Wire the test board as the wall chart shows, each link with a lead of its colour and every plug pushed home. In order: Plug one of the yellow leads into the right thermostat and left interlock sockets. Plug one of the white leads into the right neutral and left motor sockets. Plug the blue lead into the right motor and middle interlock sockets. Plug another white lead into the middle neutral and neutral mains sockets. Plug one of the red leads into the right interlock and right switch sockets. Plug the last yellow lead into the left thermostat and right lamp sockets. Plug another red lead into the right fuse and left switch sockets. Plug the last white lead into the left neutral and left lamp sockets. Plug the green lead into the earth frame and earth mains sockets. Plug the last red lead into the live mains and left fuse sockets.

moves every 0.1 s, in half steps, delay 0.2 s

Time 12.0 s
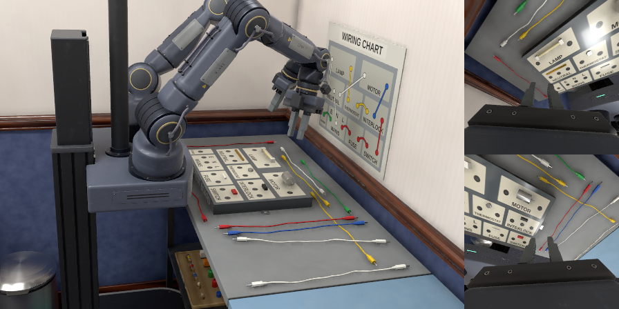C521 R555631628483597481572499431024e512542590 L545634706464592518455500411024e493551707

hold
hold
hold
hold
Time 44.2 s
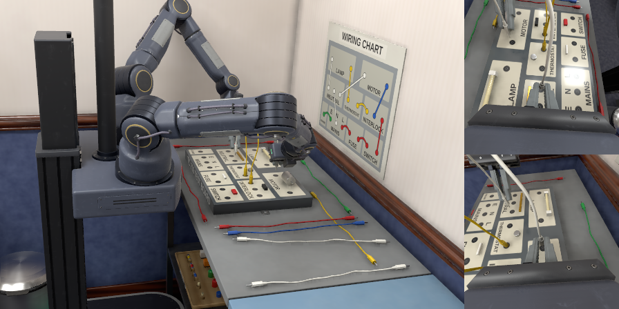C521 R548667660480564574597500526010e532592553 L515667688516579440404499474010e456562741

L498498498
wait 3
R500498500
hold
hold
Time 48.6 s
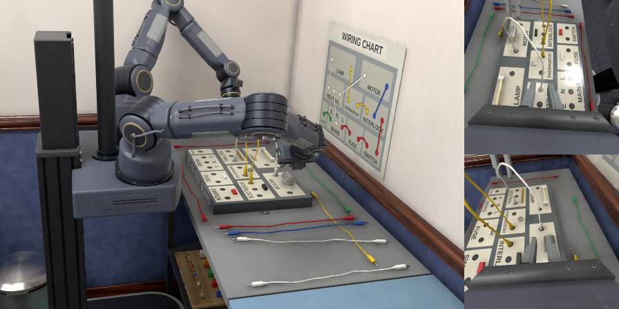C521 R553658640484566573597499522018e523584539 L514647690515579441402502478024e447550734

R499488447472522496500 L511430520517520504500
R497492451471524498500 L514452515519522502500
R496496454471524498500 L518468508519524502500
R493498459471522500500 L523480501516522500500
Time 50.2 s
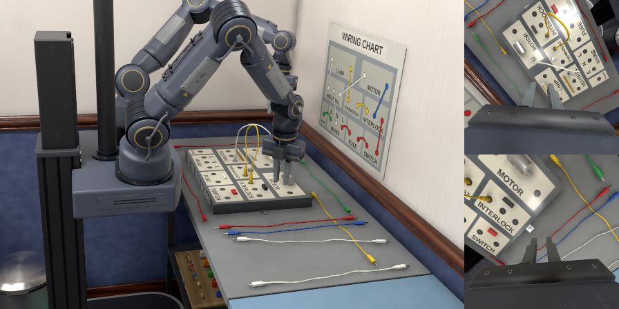C521 R545658604501600500587500451018e505543566 L547630673496600491410501544024e480552710

R477512472477524515500 L547514455516522490500
R475512471479526517500 L545516455516524488500
R476512473482526518500 L544516460515522486500
R476514473480526519500 L546516457515522486500
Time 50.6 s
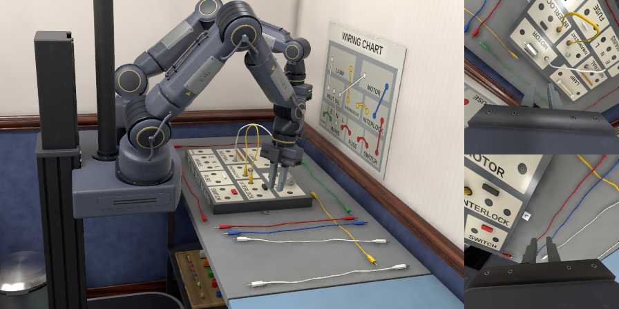C521 R540661597487598485576500435018e508545572 L559633663503600504419500559024e490557698

R476514473480526519500 L544516460515522486500
R476514475482524520500 L542518460515522486500
R474514473484526522500 L544518458513522485500
R474514473484526522500 L546516457511522485500
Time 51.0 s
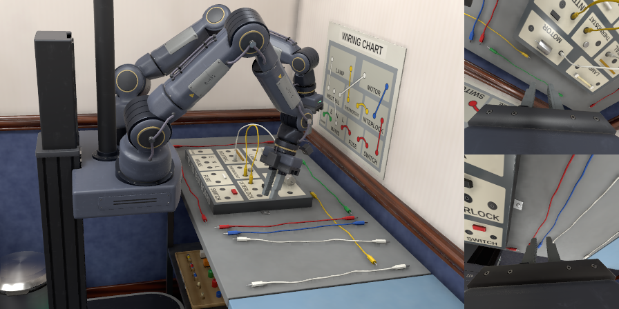C521 R535664591469592475562500421018e514550575 L569637654514598514430500572024e496561687

R476514475486526521500 L544516460511522485500
R474514475487526523500 L545518455513522483500
R474514475489526525500 L549518452512522481500
R474516473489526525500 L552518450512524479500
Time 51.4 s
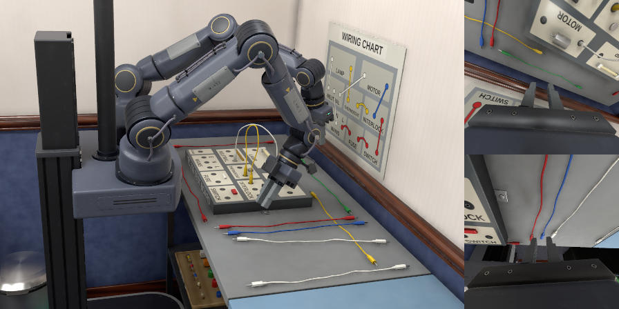C521 R530667585448582474545500411018e520556576 L579641644528594519443500582024e501567676

R476516477491524523500 L558520446510526479500
R477516480493520522500e527544482 L559520442509528477500
R482516485495514515500e521536483 L554518447509526477500
R488514492498510509500e515526493 L545516455506522480500
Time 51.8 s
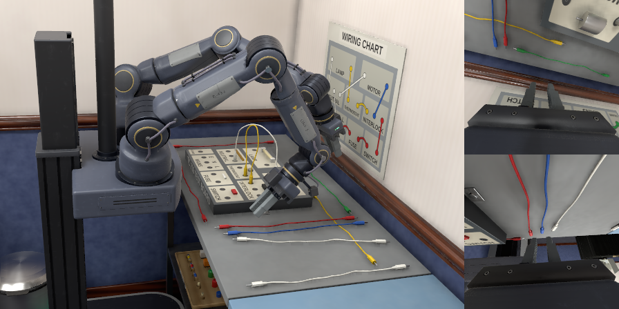C521 R525671580430569480528500404018e526565573 L592646632545587520460500592024e504575665

R493516497 L530510471503516487500
R498518500 L515504486502508491500
R498510502500500500500
hold
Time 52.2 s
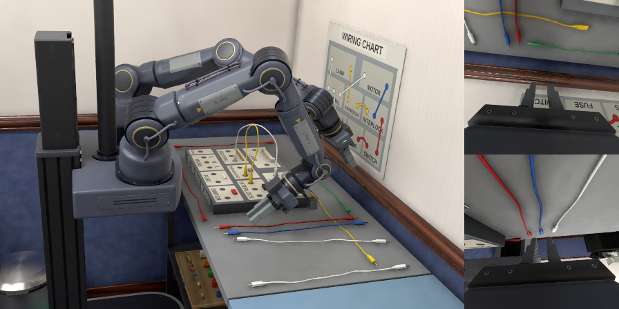C521 R524675579427566482524500403018e528570572 L600649625556581517472499596024e505581659

R498498500
L498498500
hold
hold
L497498503
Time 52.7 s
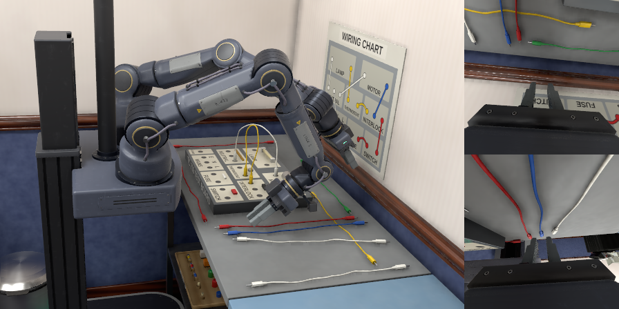C521 R524676579427566483524501403018e529570572 L600649624557581517472500596024e505581659

hold
R497498503
hold
hold
hold
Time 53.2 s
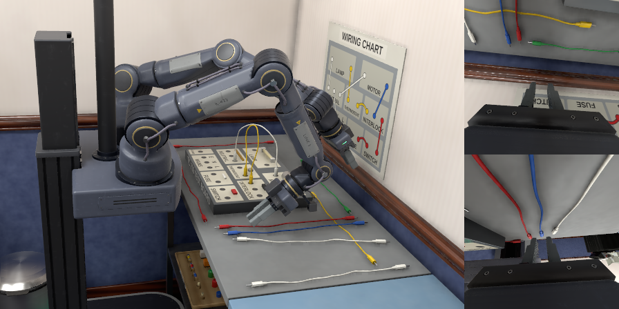C521 R524676579427566483524501403018e529570573 L600649624557581517472500596024e505581659

R477504497
R457510493
R448514489
R450514488
R468518493
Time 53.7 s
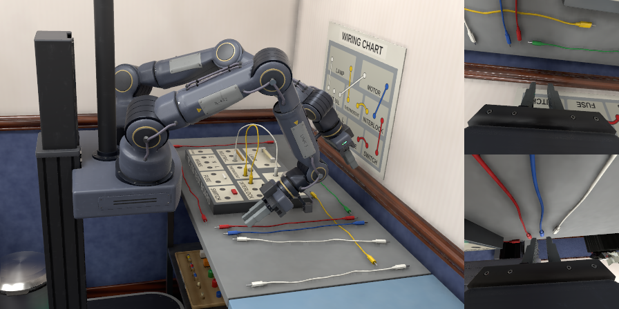C521 R518677578427566483524501403018e528569572 L600649624557581517472500596024e505581659

R483522498498500498500
R492520500
R496516501500500500500
R500510502
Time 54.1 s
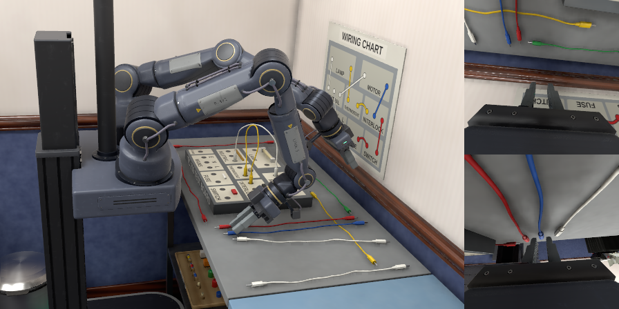C521 R512682576427566482524500403018e529571572 L600649624557581517472500596024e505581659

R498506502
R498506502
R498506502500500498481
hold
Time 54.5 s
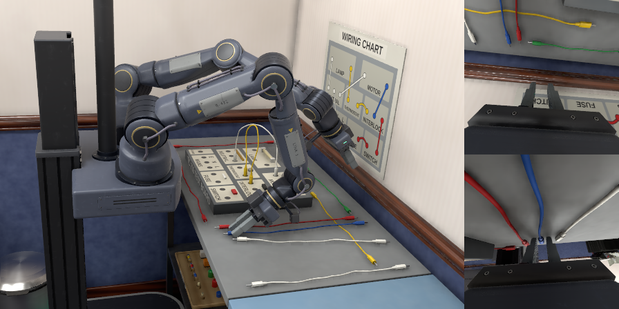C521 R512683576426565482524500403018e530572572 L600649624557581517472500596024e505581659

hold
hold
hold
hold
R500498500501498496500 L498500498500502500500
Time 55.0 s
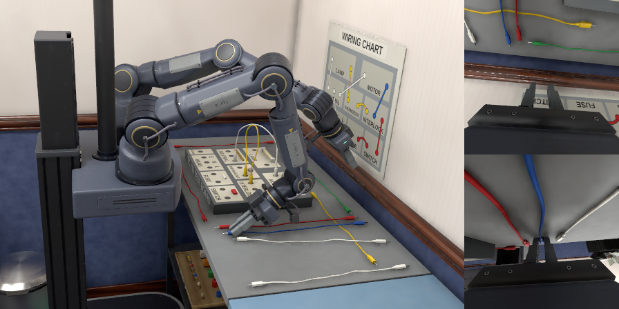C521 R512683576426565482523500403011e530573572 L600649624557581517472500596024e505581659

R500484500501498494500 L497504495500504498500
R500474502503494487500 L494506493501506496500
R505474503506488480500 L494506493501506494500
R507480503507484474500 L494508491501506494500
R509488504510482471500 L496510491501506494500
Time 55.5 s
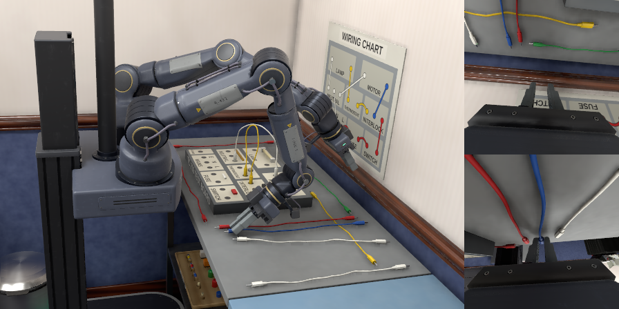C521 R513680576432571481527500404010e525565571 L600650623559579515475500597024e505580659

R511492504512482471500 L496510491501506494500
R511492504512482471500 L495510489501506496500
R509492504512482471500 L495510489501506496500
R509492504514482470500 L494510489501506494500
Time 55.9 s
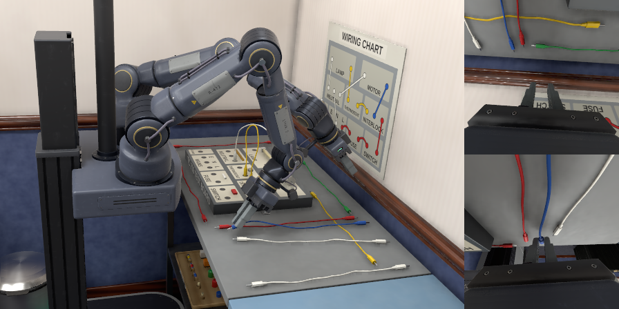C521 R515678577451585479540500408010e518555570 L599653621563577513479500598024e504580658

R511492504516482470500 L493510485501506494500
R509490502516482472500 L492510483501506494500
R509490502517482474500 L492516481502508491500
R511492504519482473500 L492516481502508491500
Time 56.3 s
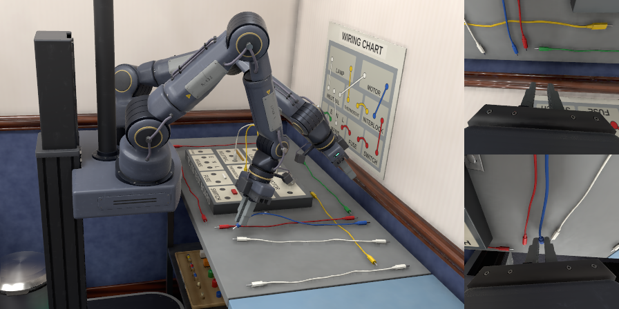C521 R518676577474595484552500415011e509547567 L598656617566574511484500599024e504580656

R511492504519482473500 L491516477500506492500
R509490504519482475500 L490518474500508490500
R510492506522484477500 L487524470502510489500e499514476
R509492504522482477500 L486530462501510487500e495518468
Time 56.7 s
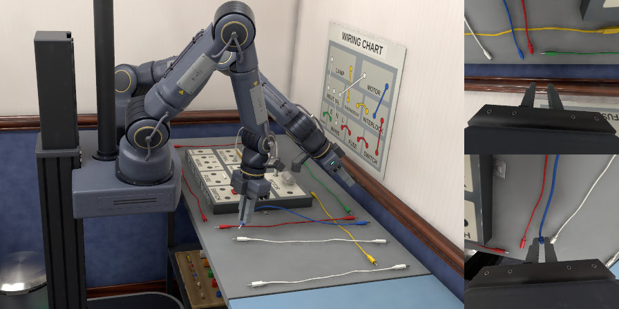C521 R520675578495600496563500423011e502542562 L597660612572569508489500599024e503580652

R507492505520484479500 L486538454499512486500e493524459
R505494503515488484500 L484544448500514484500e489532451
R502496502510492490500 L487546458501510485500
R500498502505496495500 L491540477500506492500
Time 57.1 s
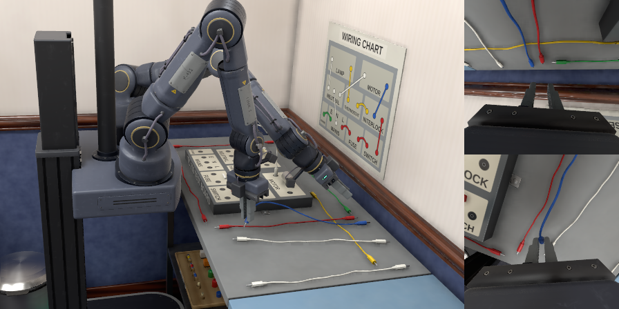C521 R522673579511599512572500431011e497541555 L595667603578562502498500600024e501585643

R498498502 L496526493499502496500
hold
hold
hold
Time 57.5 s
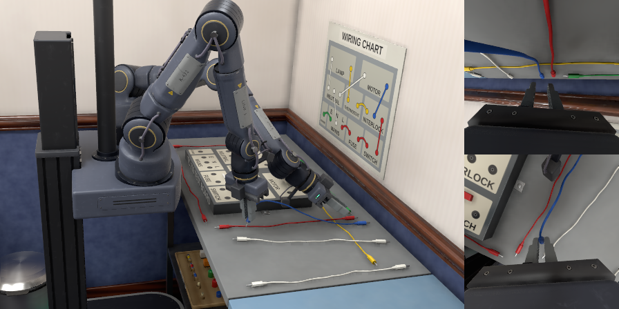C521 R523673579514598515574500433011e497541553 L593675599582558499502500600024e500591639

hold
L497500503
L497498505
hold
hold
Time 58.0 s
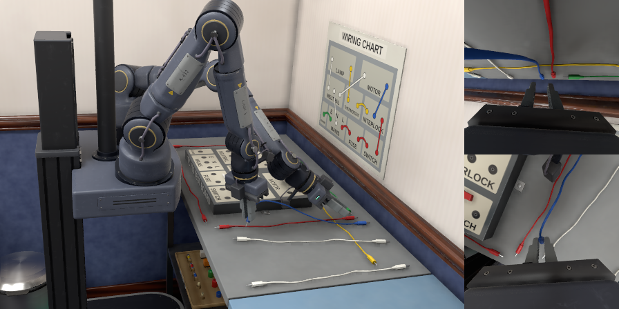C521 R523673579514598515574500433011e497541553 L593675599582558499502500600024e500590639

hold
L521506502500506500500
L545512500500510500500
L555516500498508498500
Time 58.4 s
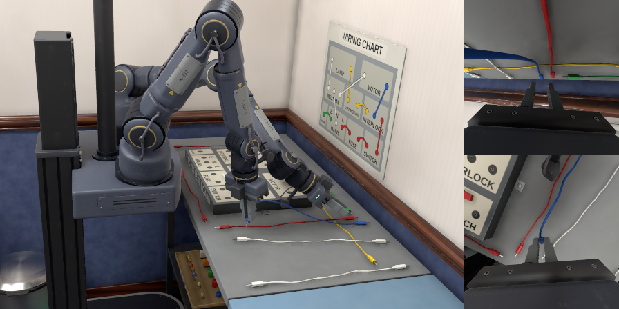C521 R523673579514598515574500433011e497541553 L595676599582558498503500600024e501592640

L551514497498506498500
L533518499
L515520501
L502518502
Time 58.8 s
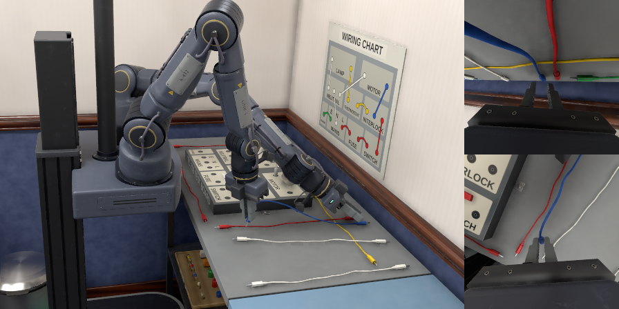C521 R523673579514598515574500433011e497541553 L606680598582558493508500600024e504605642

L500514502
L498510500
L496506501
L496506501
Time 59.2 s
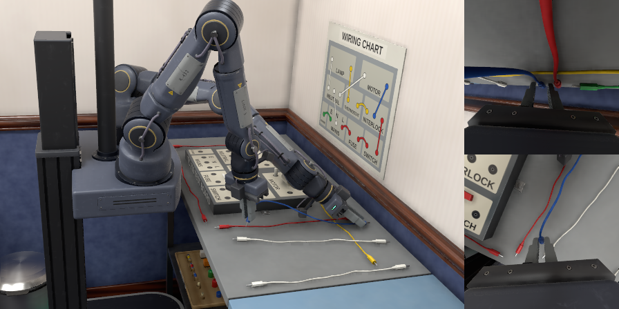C521 R523673579514598515574500433011e497541553 L607683598582557493508501600024e504609642

hold
hold
L496506501500502502476
hold
hold
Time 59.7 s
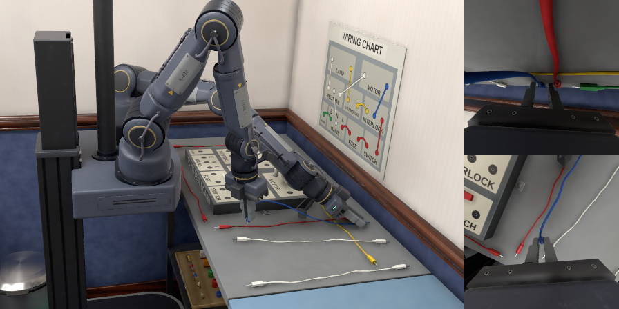C521 R523673579514598515574500433011e497541553 L607683598582557494508500600024e504609642

hold
hold
hold
R501498504500498498500 L495496503500498502500
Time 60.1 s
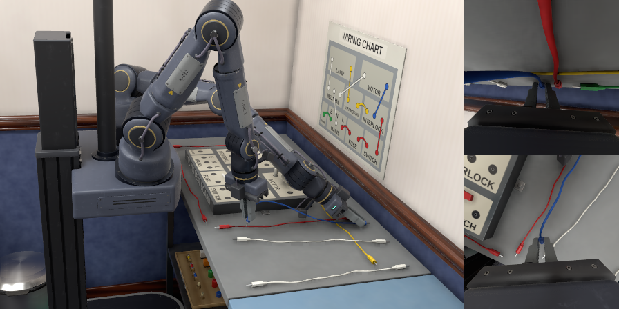C521 R523673579514598515574500433011e497541553 L607683598582557493508500600011e504609642

R506496507502494498500 L493482506500496502500
R509492512503490497500 L486468509499490504500
R511490514503486497500 L472464514500480508500
R514492515503484497500 L461470519499472515500
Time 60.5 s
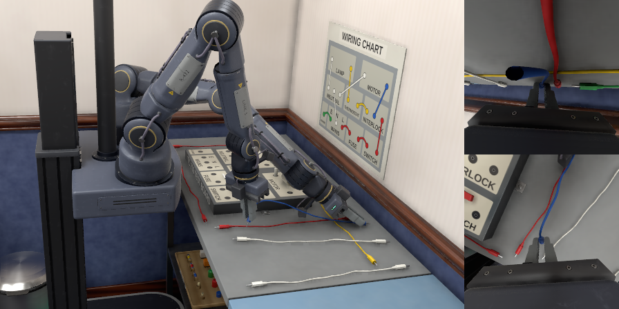C521 R524673580514598516576500435011e496542551 L606681599581558495506500600011e504605642

R514492515503488497500 L458476522500468516500
R512492516503488497500 L458480522499466515500
R509494514503490497500 L458482522497466515500
R509496512503490497500 L460484521495466515500
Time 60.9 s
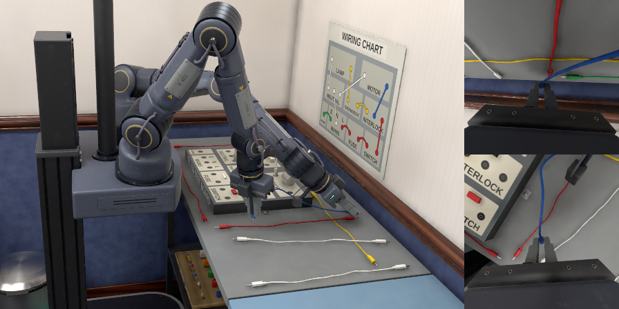C521 R527671583514597520583500444011e496543547 L598675603574566511485500599011e503597641

R508496510503490497500 L460486521495466515500
R508496510502492498500 L460486521495466515500
R509496512502492498500 L460484521493464514500
R509494512504492499500 L462486521492464512500
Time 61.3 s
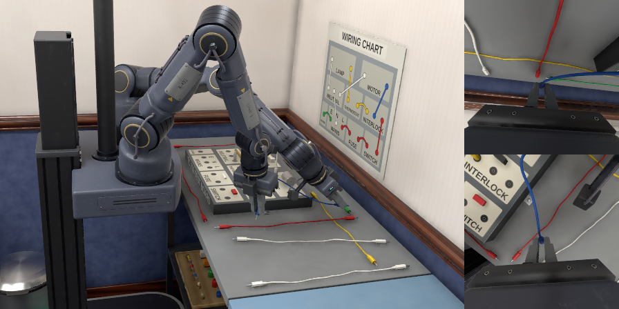C521 R530670585514596524587500450011e496545544 L590672607561574526460500592011e502595640

R508496510504492499500 L463486518492466512500
R509496512503492497500 L463488516490466512500
R509496514503492497500 L463488516490466512500e502502508
R509496512504490499500 L465486516490466510500e506504509
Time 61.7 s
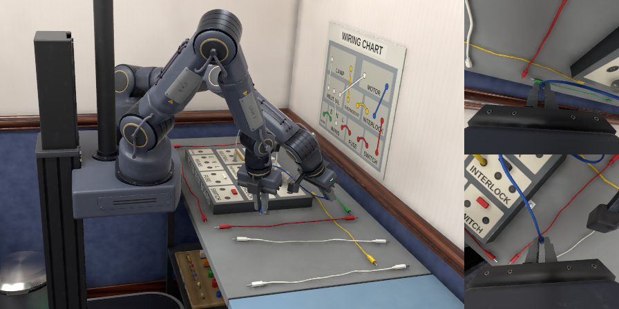C521 R532670587513595527590500456011e497547542 L582670611545582536437500578011e502593641

R509496512504490499500 L465486516488466511500
R509496512503492497500 L467486516488466509500
R509496514502492498500 L467486516490466508500
R509496514504492499500 L466486514487466507500
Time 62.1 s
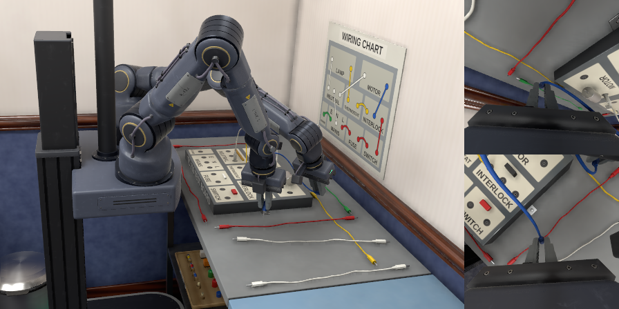C521 R535669590513594531593500462011e497549539 L575667614529588538419501559011e503592644

R511496514504492499500 L468486511487466507500
R511496514503492497500 L468486511487464507500
R509496514503492497500 L468486511487464505500
R509496514504492499500 L470486511486466503500
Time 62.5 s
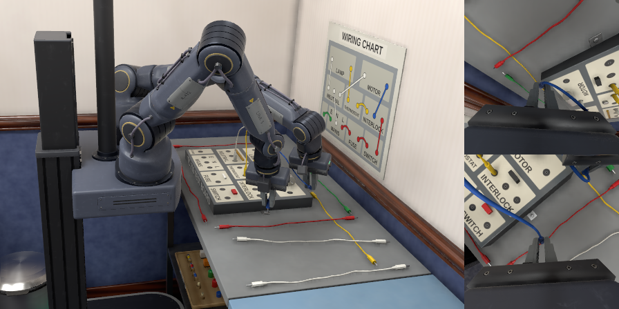C521 R538668593511594534595500468011e499552537 L568664617514593535407500536011e504588648

R509496514504490499500 L471486508486466503500
R509498514504490499500 L473486506486466501500
R511498514505492497500 L475484506486466501500
R509496514505492497500 L475484506486466501500
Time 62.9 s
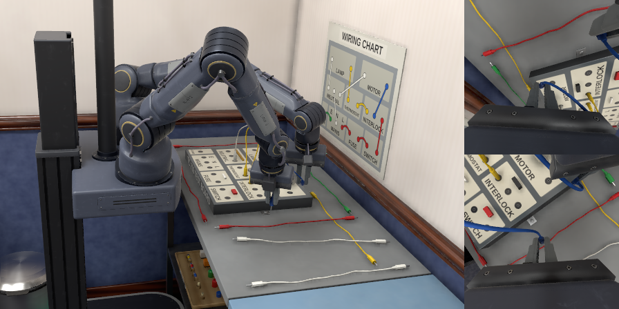C521 R540668596510592537597500475011e501555535 L562662618503596528400500510011e504583654

R509496514504492499500 L475484506485464499500
R509498514504492499500 L476486503485466499500
R509498514504492499500 L478486503487466497500
R507496513504492499500 L480484502487466497500
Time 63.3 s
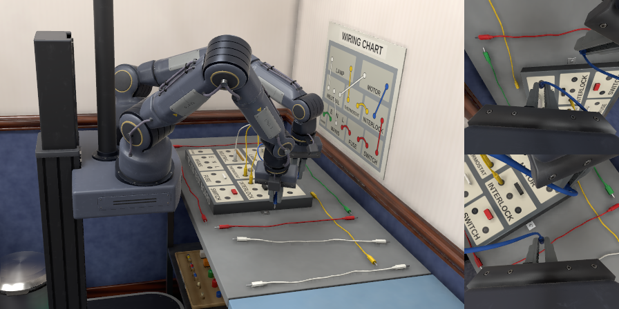C521 R543668599508591541598500481011e503559533 L557658619498598517401500483011e504576662

R507496513506492499500 L480484500487466497500e494478536
R507498515506492499500 L480484500487466495500
R507496515504492499500 L482484500489466494500
R507496515504492499500 L482484500489466494500
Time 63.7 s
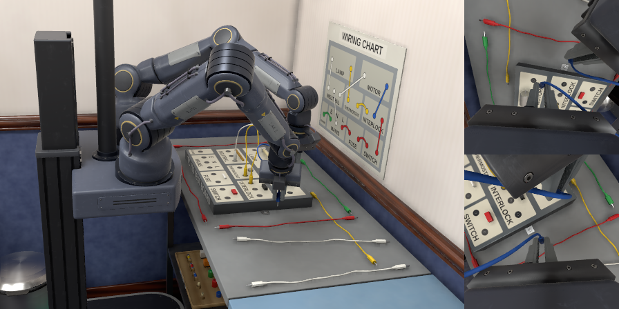C521 R545668601506589545599500487011e504563530 L553656619497600506409500458011e502570670

R507496515506492499500 L482484500488464492500
R507496515506492499500 L482484500490466492500
R507496515504492499500 L484486500490466492500
R505496515504492499500 L484488500490466490500
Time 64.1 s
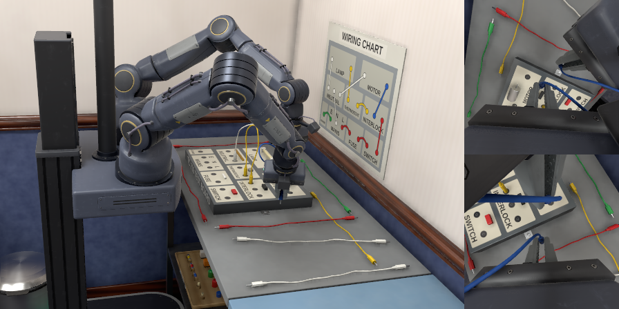C521 R547667604504587548600499493011e506567529 L549652619502600497424500435011e498563675

R505496515504492501500 L482486502492464490500
R505496515506492501500 L482486502492464490500
R506494517506492499500 L482488504494466489500
R506494519504494499500 L483490506493466487500
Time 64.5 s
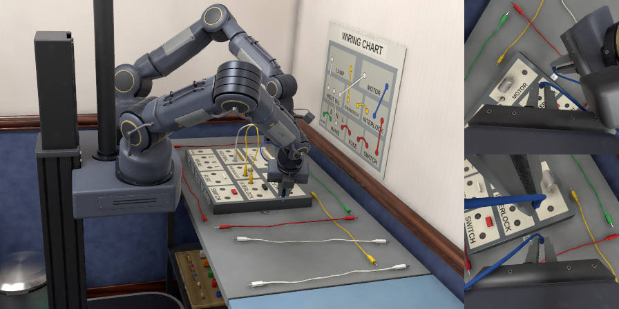C521 R549666608500586552600500500011e508571528 L546650619511599492444500417011e492555676

R507492521504492499500 L483490506495466487500
R506492519506492501500 L483490508495466487500
R506492519506492501500 L483492508495466487500
R505492521504492501500 L482494510497466486500
